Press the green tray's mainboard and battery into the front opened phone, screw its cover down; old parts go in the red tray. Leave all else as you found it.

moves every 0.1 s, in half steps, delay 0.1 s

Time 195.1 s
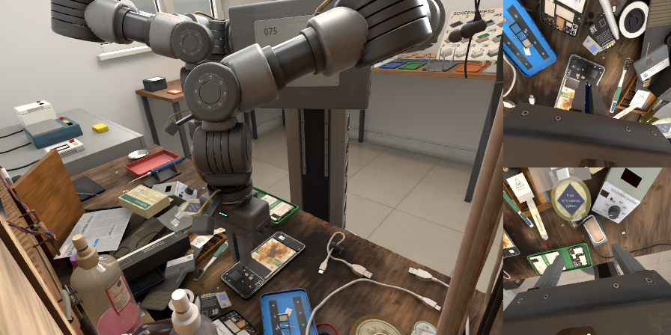C528 R471586409500600500432500573088e416492418 L485598348500600499415500552008e542509359

L503506500500432500500
L503506500500470500500
hold
hold
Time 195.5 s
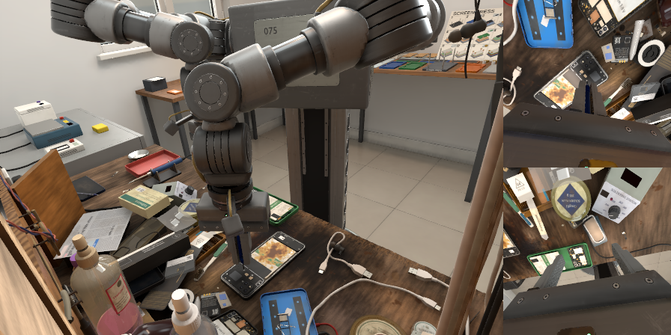C528 R471586409500600500432500573088e416492418 L485598348499600500401500515008e542509359

hold
L501506501499454499500e493498505
L501506501500406497500e494504503
L503506500501382499500e496508502
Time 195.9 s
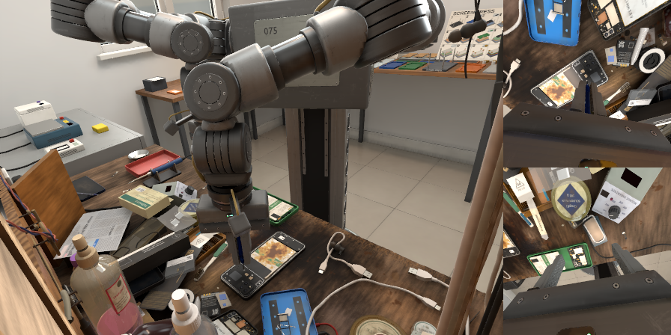C528 R471586409500600500432500573088e416492418 L485598348500600499400500494008e542508359

L503506500501380499500e500502500
L503506500500380500500e500500500
L501506501500380500500e500502500
L503506500501380499500e500502500
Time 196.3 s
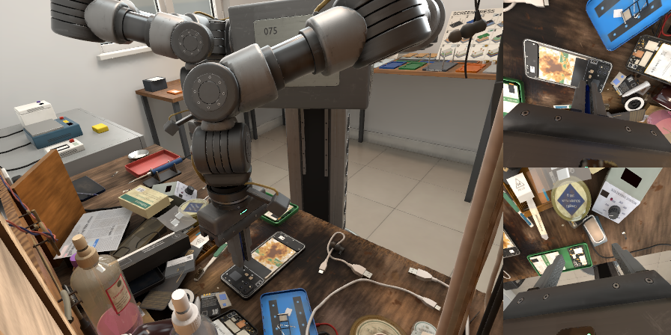C528 R471586409500600500432500573088e416492418 L485598348500600499438499422008e542508359

L503506500501380499500e494502503
L501506501501380499500e496508502
L501506501501380499500e501506499
L501506501500380500500e501506499
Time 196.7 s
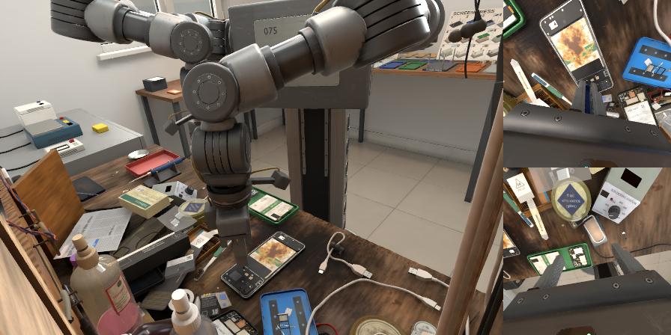C528 R471586409500600500432500573088e416492418 L485598348500600500517500401008e542508359

L501506501500388500500e501504499
L501506501501426499500
L501506501503470500500
hold
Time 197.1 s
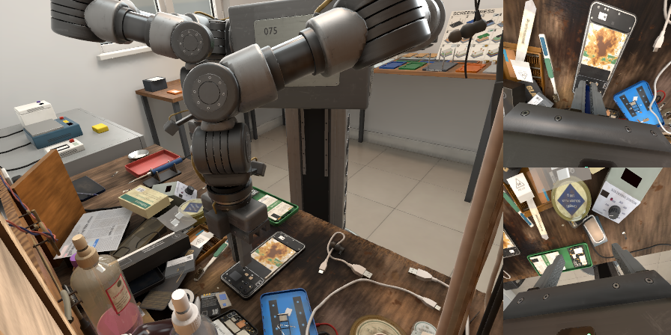C528 R471586409500600500432500573088e416492418 L485598348500600500573500431008e542509359

hold
hold
hold
L501502501
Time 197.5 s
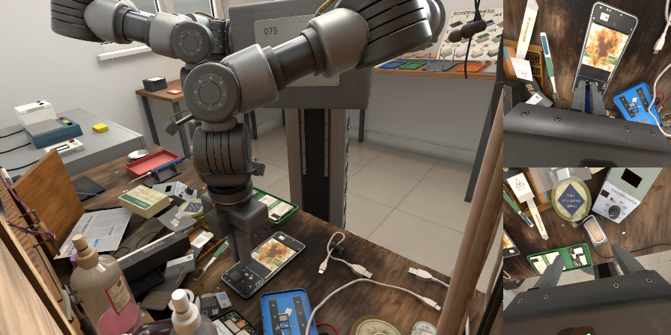C528 R471586409500600500432500573088e416492418 L485598348500600500573500431008e542509359

L501498501500508500500
L500498500500546500500
L500498500500588500500e492474509
L500498500500612500500
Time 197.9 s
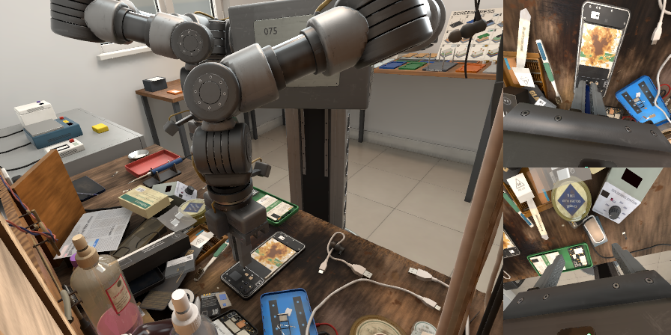C528 R471586409500600500432500573088e416492418 L485598348500600501548501412008e542507360

L501498501500618500500
L500498500500618500500
L500500500500618500500
L500500500500618500500
